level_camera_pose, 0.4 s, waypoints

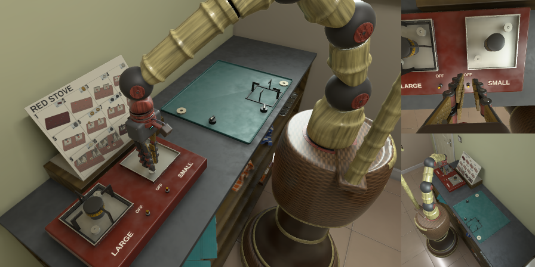R -164 623 563, -1 100 -1, 53 1 85, 18. Base. Camera 816, -1 67 74, 100 2 0
R459656391499600499553501585018 B500500500

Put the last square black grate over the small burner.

R485658419500600500553500585018
